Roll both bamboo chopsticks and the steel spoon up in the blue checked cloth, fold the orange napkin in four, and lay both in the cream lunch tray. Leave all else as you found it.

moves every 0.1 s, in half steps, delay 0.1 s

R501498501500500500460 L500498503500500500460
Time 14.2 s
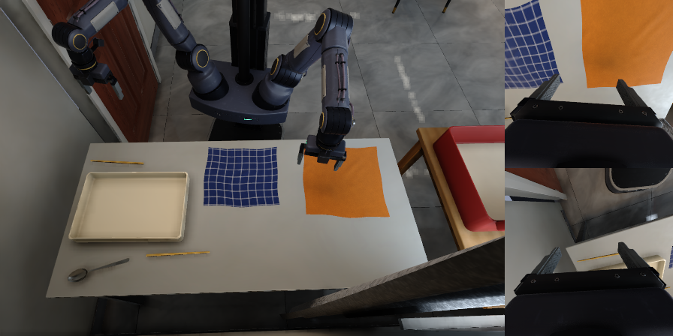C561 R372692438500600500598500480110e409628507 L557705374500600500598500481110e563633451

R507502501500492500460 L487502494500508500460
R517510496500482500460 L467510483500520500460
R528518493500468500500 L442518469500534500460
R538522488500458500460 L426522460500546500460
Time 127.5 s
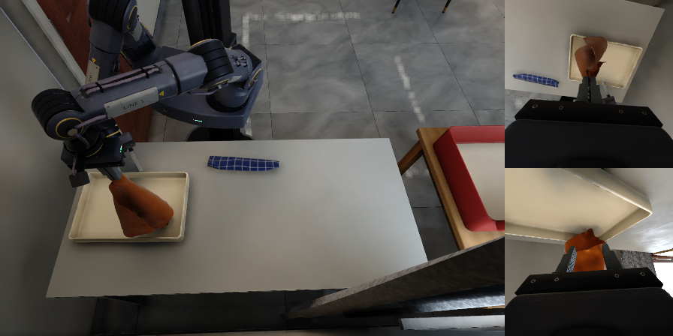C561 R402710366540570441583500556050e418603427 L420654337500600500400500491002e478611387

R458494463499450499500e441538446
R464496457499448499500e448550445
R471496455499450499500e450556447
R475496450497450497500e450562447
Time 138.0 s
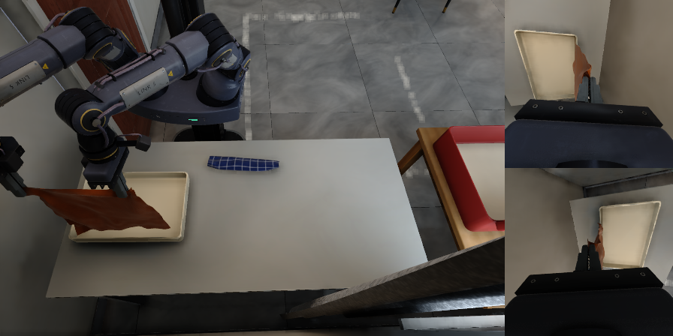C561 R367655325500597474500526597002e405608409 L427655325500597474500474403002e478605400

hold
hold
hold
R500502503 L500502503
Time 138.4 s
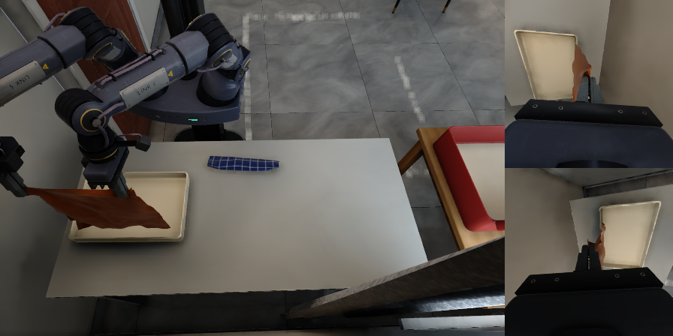C561 R367655325500597474500526597002e405608409 L427655325500597474500474403002e478605400

R500520503 L500522506
R500540506500498500500 L500544506
R500556506 L499560507501498501500
R499562507501498501500 L499564507
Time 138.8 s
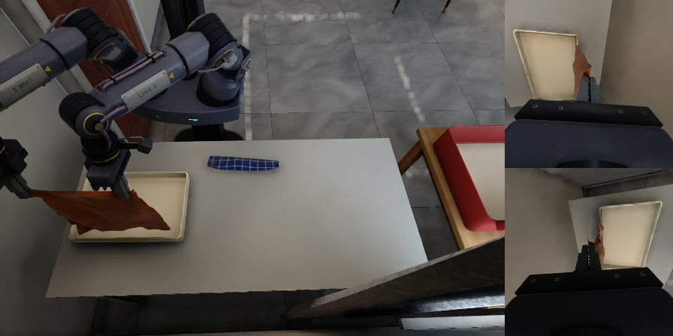C561 R367659326500597474500526597002e406609409 L426660326500597474500474403002e479605400

R501564514 L499568513
R500560521 L500566518501500499500
R500554533500500500500 L499560528
R499550540 L498554536
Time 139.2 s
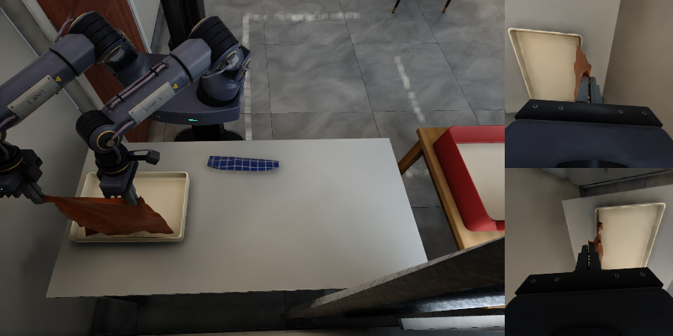C561 R367672328500597475499525597002e410611409 L426673328500597475501475403002e480606399

R500548545 L499550543
R499548552 L501548550501500501500
R500548557503500500500 L500550557
R499548558 L499552561
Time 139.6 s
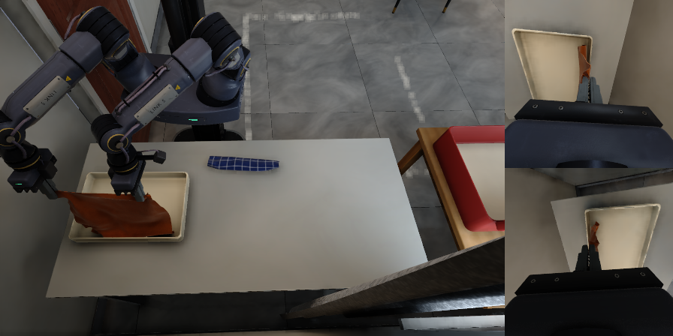C561 R367683337500597475499525597002e414609412 L426685336500597476501476403002e482605400

R497548560 L498550562503498500500
R497548560503498500500 L499550561
R499550558 L499554561503500500500
R497550557504500501500 L497554560503502500500
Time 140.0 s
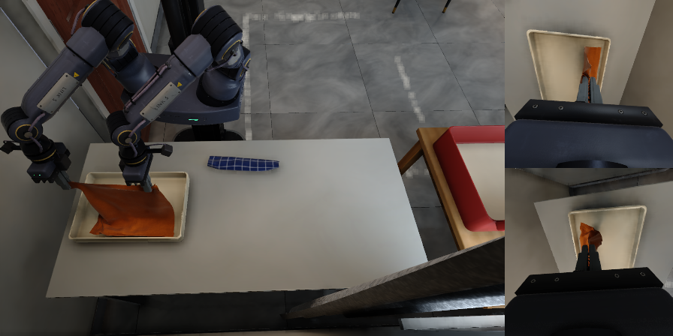C561 R367693349501597477499523597002e416607416 L426696348500597477502477403002e482602403

R499550555 L499552558504500501500
R499554558504500501500 L499556561506500500500
R499552558 L497556560
R499552555506500500500 L497554557503500500500
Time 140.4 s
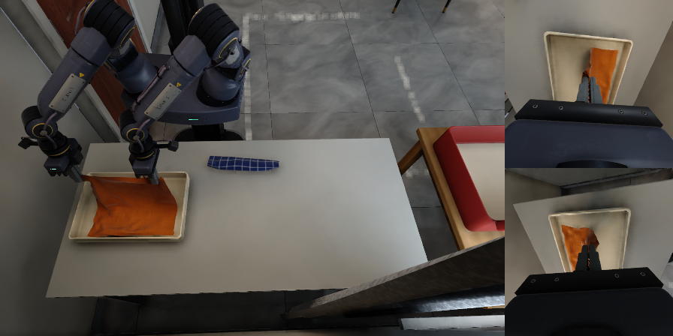C561 R367704360500598479499521598002e417607417 L426707360500598480501480402002e480602403

R498544547 L500546551504500501500e487510491
R499534537 L499536540
R500518521 L501520523503500500500
hold
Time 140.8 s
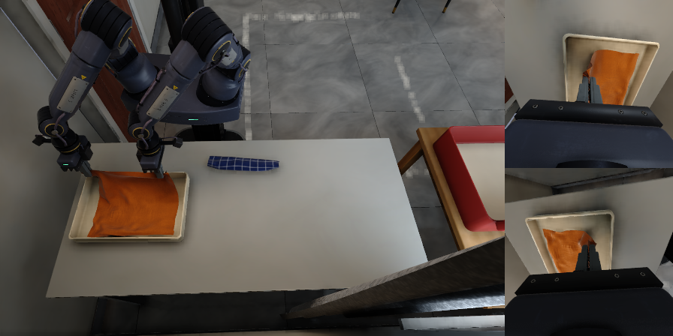C561 R367714370500598482499518598002e415606416 L425717370500598482501482402002e476604402

R500498503
hold
L500500503
hold
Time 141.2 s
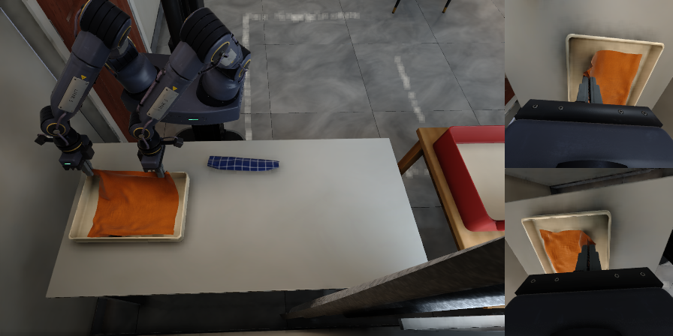C561 R367715371500598482499518598002e415606416 L425718371500598483501483402002e476604402

R500500497503500500500 L501500499
R502502477506500500500 L502500483506500500500
R503504452510500501500 L502504462513500501500
R506508430516500501500 L503512443518500500500
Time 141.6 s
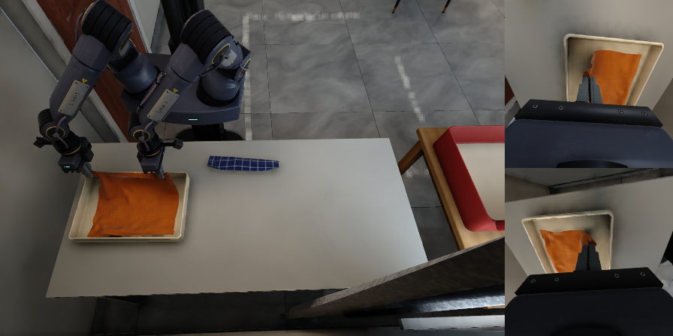C561 R367715367500599485499515599002e416608415 L425718369500599485501485401002e476605401

R507512420518500500500 L504518433521500500500
R504520420518500500500 L504522433523500502500
R503528422518500500500 L502528435524500500500
R503538428521500500500 L502534438524500500500
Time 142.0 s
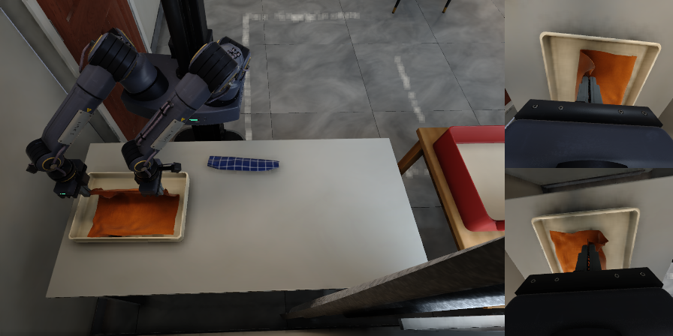C561 R367719351500600498499502600002e416621403 L426722355500600501501501400002e480616390

R502546432521500500500 L501540442524500500500
R501550442520498499500 L501540448521498500500
R502546450516498501500 L501536457517498502500
R501544460511500499500 L501534466513500501500
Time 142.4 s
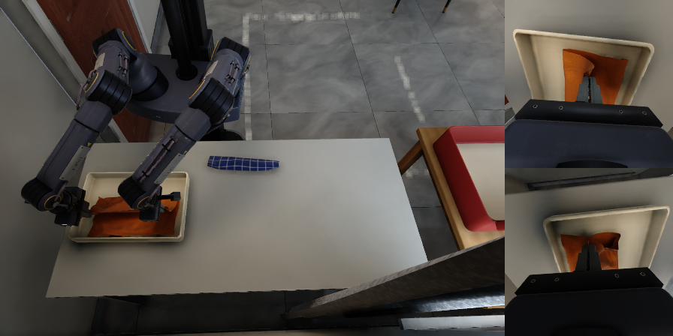C561 R368729337500599514498486599002e409639391 L426731343500598518502518402002e477634380

R503542470508500500500 L503534473508500500500
R502540477506500500500 L502534477506500500500
R502536480503500500500 L500530482506500500500
R502522489 L501518490
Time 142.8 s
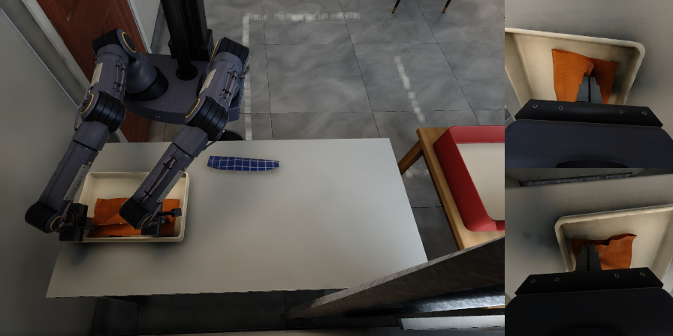C561 R368738331499598520499480598002e401652386 L426738337500597525502525403002e473646377

R500508497
R501498501500500500500
hold
hold
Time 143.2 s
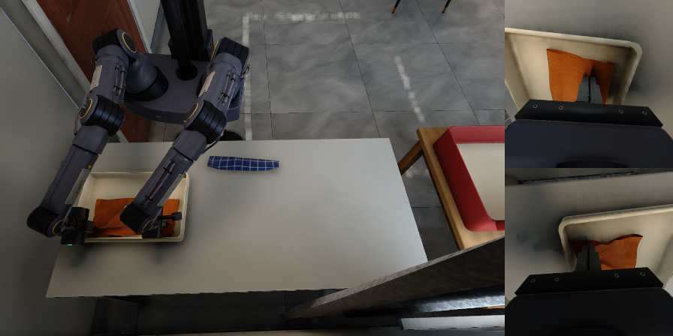C561 R368740330500598520499480598002e399655385 L426740336500597526502526403002e472650376

hold
R499498501500500500511 L501498501500500500511
hold
hold
R500496503 L500498503
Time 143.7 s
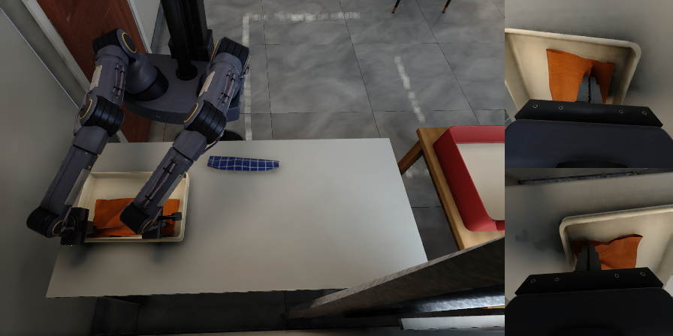C561 R368740329500598521499479598004e399655385 L426740336500597526502526403006e472650376

hold
hold
hold
hold
R501498499487500499500 L500498492486500501500
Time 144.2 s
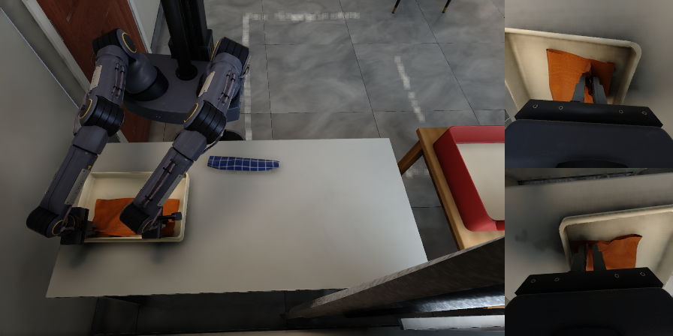C561 R368739329500598521499479598013e399655385 L426740336500597526502526403013e472650376

R501496493476500500500 L500500479473500500500
R504494490463500499500 L503500467459500498500
R501490490460500499500 L502496462453500498500
R500464494470500500500 L500458473465500500500
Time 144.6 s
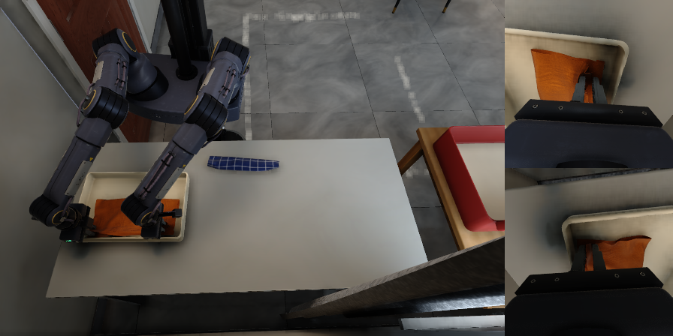C561 R368739328500600502499498600013e404649387 L426740331500600505502505400013e473644377

R500440500484502499533 L504422490480500501540
R502434507494518500500 L531418517492500500540
R501448514500536500500 L556438542499500499540e559436527
R502468515503548500500 L580462561503500500540e572440530
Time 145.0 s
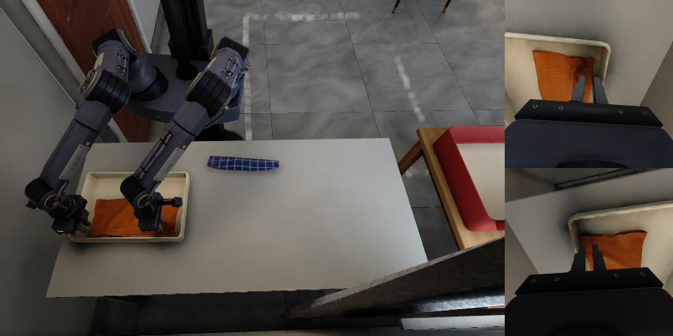C561 R368728328500600491507509599013e409638391 L430727330500600491502491400022e476630382

R501486514504552498500 L589478569504500501530e574444534
R501498514504552498500 L593488573e572448540
R501498514503552500500 L592490572504498498500e566456540
R499498516503552500500 L593490573
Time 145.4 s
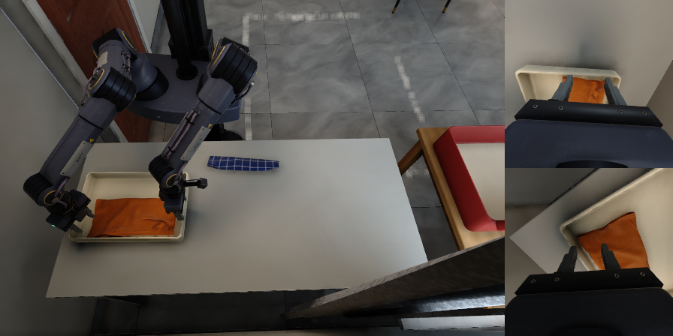C561 R368726330498600494542506590046e412638393 L448722344499600493502493400059e492617390

R499498516501552499500 L593488573504500498500
R499498516503552497500 L592490572504500501500
R501496514503552497500 L590490570504500501500
R501496514503552497500 L592488572
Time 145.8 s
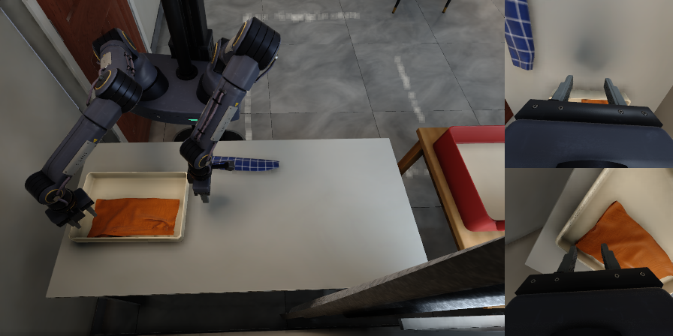C561 R368725333497600497573504568046e415639393 L468720358500600495502495400059e505608400

R499498516501552499500 L590488573504500498500
R499498516501552499500 L589488572
R501498514501552499500 L590490570503498500500
R501498514501550496500 L589490569503498500500
